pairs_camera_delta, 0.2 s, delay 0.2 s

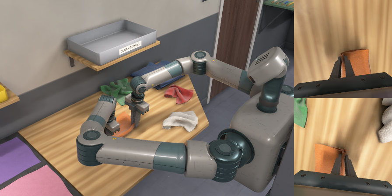R -66 139 1569, -10 78 62, 77 46 -45, 14. L -200 224 1446, -9 77 63, -72 -48 49, 13. Base. Camera 1015, 0 -83 -56

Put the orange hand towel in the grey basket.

R: position x=+2 y=-29 z=-15 rotation rx=+0.2 ry=+2.0 rz=+2.0 grip=-3 | L: position x=-1 y=-30 z=-15 rotation rx=+0.3 ry=-0.3 rz=+0.4 grip=-3 | base forward=+0 left=+0 turn_left=+0.0
